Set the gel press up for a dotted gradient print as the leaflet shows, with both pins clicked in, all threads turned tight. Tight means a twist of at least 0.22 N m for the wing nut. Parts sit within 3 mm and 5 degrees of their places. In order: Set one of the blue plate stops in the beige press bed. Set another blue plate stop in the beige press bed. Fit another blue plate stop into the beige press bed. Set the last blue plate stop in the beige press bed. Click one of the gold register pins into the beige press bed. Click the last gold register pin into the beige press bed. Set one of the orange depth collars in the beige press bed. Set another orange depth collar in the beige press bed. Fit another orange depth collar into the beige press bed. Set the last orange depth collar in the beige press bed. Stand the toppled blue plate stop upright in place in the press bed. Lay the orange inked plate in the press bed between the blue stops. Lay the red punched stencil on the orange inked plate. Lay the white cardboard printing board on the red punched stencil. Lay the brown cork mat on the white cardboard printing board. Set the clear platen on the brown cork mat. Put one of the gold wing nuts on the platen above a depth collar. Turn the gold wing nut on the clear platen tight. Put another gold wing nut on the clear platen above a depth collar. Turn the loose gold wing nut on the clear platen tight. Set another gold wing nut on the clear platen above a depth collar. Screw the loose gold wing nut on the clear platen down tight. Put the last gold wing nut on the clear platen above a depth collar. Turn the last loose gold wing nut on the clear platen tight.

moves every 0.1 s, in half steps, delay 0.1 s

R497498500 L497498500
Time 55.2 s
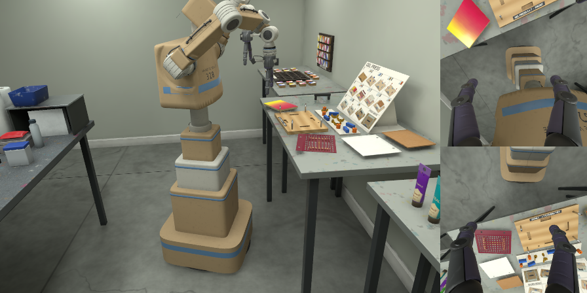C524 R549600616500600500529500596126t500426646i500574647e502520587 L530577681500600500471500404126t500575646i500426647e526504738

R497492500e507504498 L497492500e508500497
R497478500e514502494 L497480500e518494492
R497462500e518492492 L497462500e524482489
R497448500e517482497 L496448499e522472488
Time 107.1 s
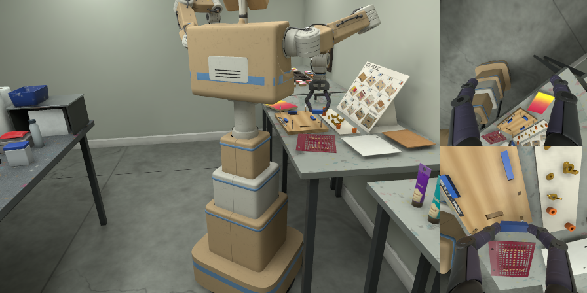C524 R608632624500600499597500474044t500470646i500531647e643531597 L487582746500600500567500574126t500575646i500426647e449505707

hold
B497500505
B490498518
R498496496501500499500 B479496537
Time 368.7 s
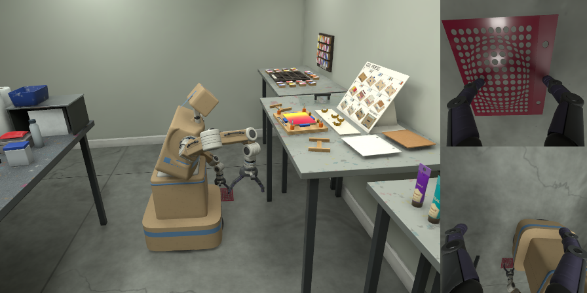C524 R517730604486599500402486488126t500413638i500587638e477649587 L482861813501600500400501500105t500560646i500439646e437753810

L523500499
hold
Li500504501
hold
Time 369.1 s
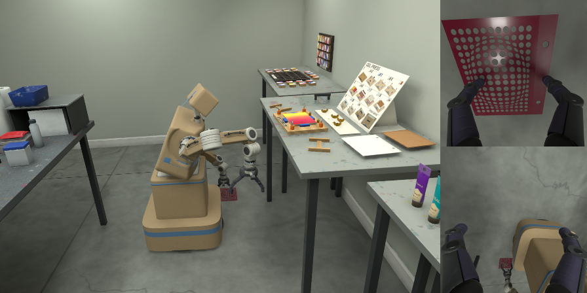C524 R517730604486599500402486488126t500413638i500587638e477649587 L488861813501600500400501500105t500561646i500439646e442754810

Li500505501
hold
Lt500498500
hold
Lt500498501
Li500505502
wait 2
Li500505501
hold
Lt500496500i500506501
Lt500491501i500512502
Lt500487501i500518501
Lt500488501i500517501
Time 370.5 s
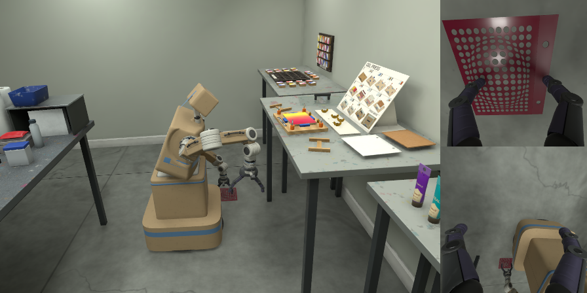C524 R517730604486599500402486488126t500413638i500587638e477649587 L488861813501600500400501500102t500560646i500441647e442754810

Lt500491501i500512501
Lt500494500i500506501
L499504499t500497500i500502501
Lt500497500i500502500
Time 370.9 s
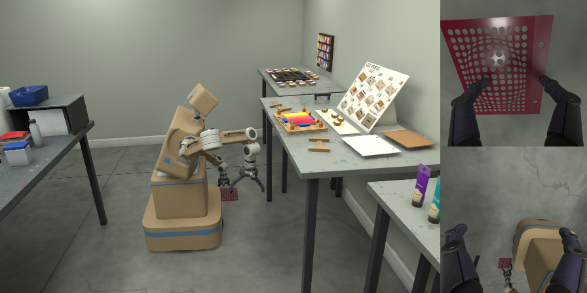C524 R517730604486599500402486488126t500413638i500587638e477649587 L488860813501600500400501500089t500554647i500448647e441754810

Li500502500
hold
Lt500497500i500502500
L507498498
L523490499499500504500i500501500
L531492499
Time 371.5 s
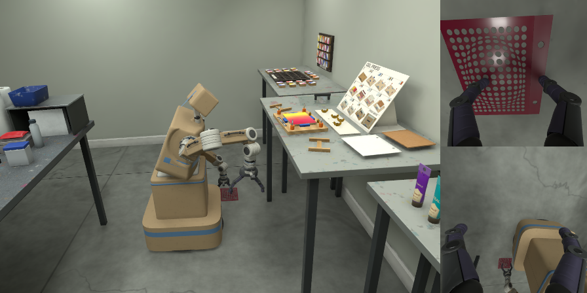C524 R517730604486599500402486488126t500413638i500587638e477649587 L488860813501600500400501500089t500553647i500448647e442754810

L525502499t500506500i500494500
L514508499t500510500i500491500
L507504501t500509499
L500498500500500500500i500492500
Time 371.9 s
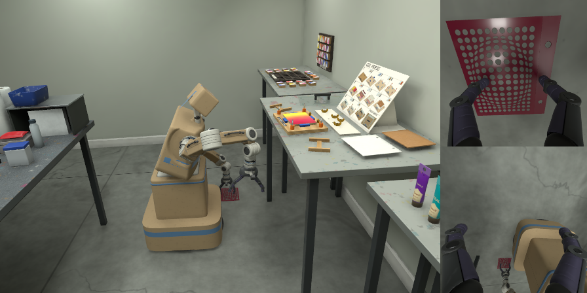C524 R517730604486599500402486488126t500413638i500587638e477649587 L493860813500600500400500500093t500556647i500446647e448754809

Li500493500
hold
Li500499500
Li500502500
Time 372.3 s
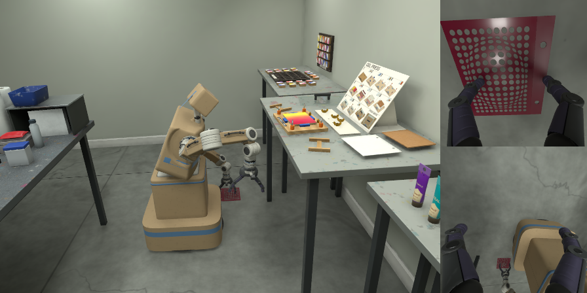C524 R517730604486599500402486488126t500413638i500587638e477649587 L493860813500600500400500500106t500561646i500438647e448754809

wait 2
L499502499
L499504499
L497504500
L497504500
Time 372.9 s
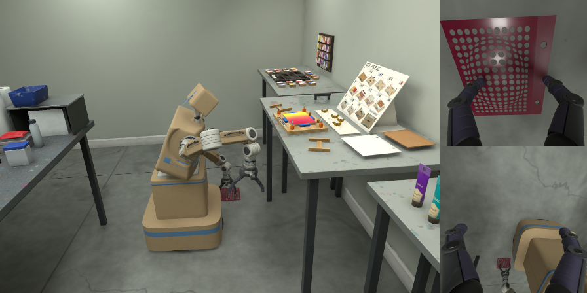C524 R517730604486599500402486488126t500413638i500587638e477649587 L494861813501600500400501500104t500561646i500440646e448754809

hold
hold
hold
hold
Lt500500501
Li500501501
hold
Lt500499500
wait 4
L500486500t500505500i500497501
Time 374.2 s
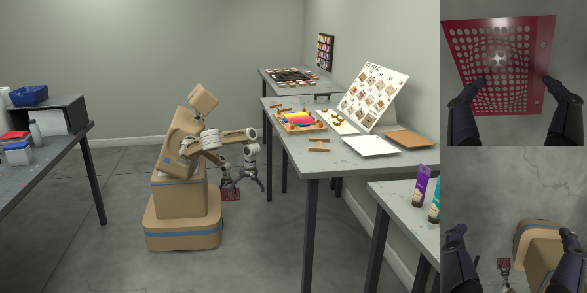C524 R517730604486599500402486488126t500413638i500587638e477649587 L493861813501600500400501500104t500561646i500440647e447754809

L497478500i500496501
L500480500i500496500
Lt500501500i500499499
L500496500
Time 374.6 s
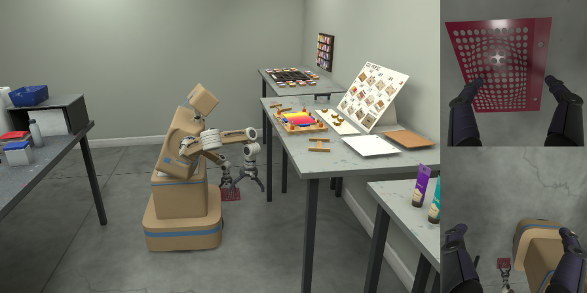C524 R517730604486599500402486488126t500413638i500587638e477649587 L493858813500600500400500500113t500565646i500436647e445754810

hold
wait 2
L517500499t500487500i500512500
L533502500499500501500i500513500
L528502499i500512500
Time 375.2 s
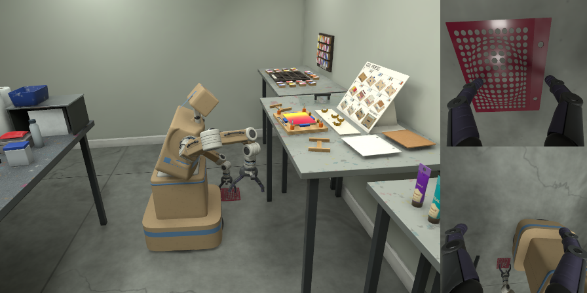C524 R517730604486599500402486488126t500413638i500587638e477649587 L494858813500600500400500500108t500563646i500438646e447754809

Lt500495500
Lt500495501i500518500
Lt500504500i500501500
Lt500501499
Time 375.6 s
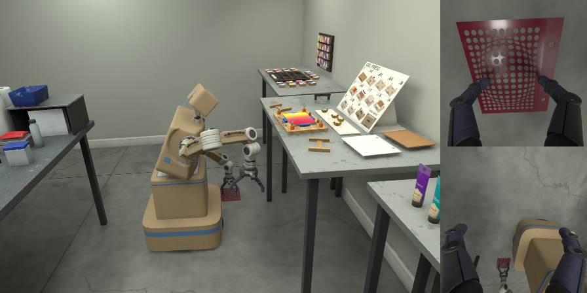C524 R517730604486599500402486488126t500413638i500587638e477649587 L498859813499600499400499500083t500551646i500452647e451754809

Lt500500499
hold
hold
hold
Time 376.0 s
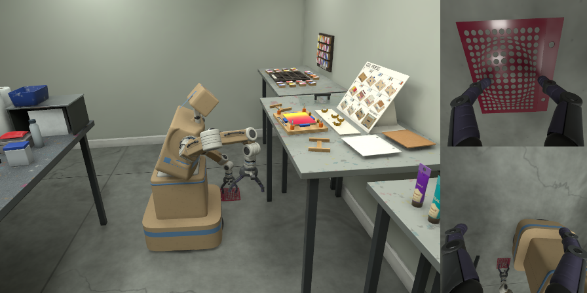C524 R517730604486599500402486488126t500413638i500587638e477649587 L498859813499600499400499500084t500551646i500451646e451754809

L500502500
L500506500
L500508500
L500508500
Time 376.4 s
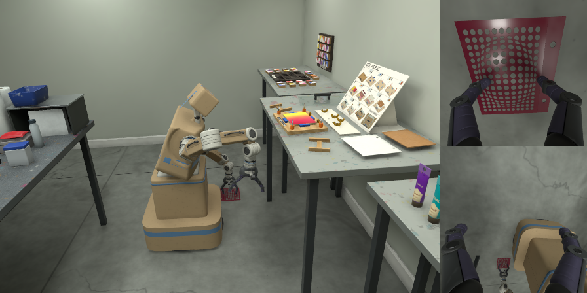C524 R517730604486599500402486488126t500413638i500587638e477649587 L498860813499600499400499500084t500551646i500450646e452754808

hold
hold
L497500500501500501500i500498501
hold
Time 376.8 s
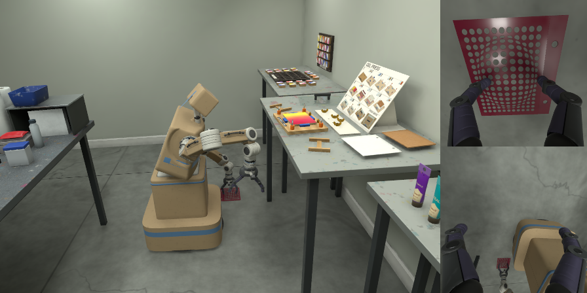C524 R517730604486599500402486488126t500413638i500587638e477649587 L498860813500600499400500500083t500551646i500451646e453754808

hold
hold
L499502499
hold
Li500497500
hold
Li500497501
Li500497501
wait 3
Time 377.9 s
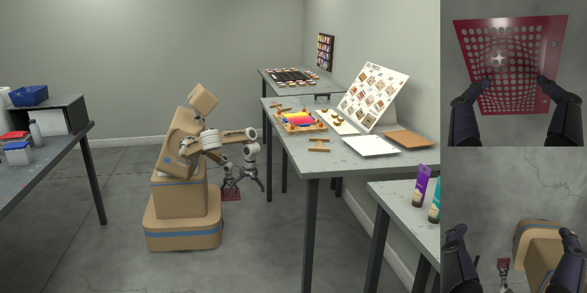C524 R517730604486599500402486488126t500413638i500587638e477649587 L498860813500600500400500500084t500551646i500450646e452754808

Li500496500
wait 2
L499502499499500501500i500496501
L499502499499500499500i500496501
L490502499
L477502501500500500500
L467502500t500499500i500499500
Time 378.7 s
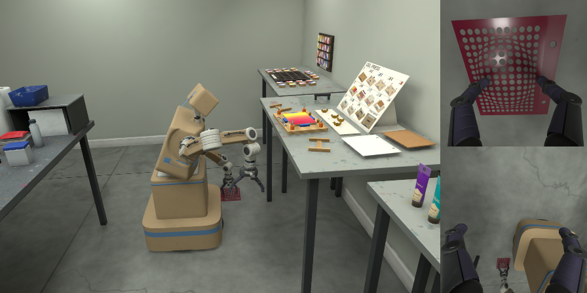C524 R517730604486599500402486488126t500413638i500587638e477649587 L497860813501600500400501500086t500550646i500447647e451754808

L462502500t500493500i500513500
L469502501t500483499i500529498
L482502502t500474497i500543493
Lt500480497i500535493
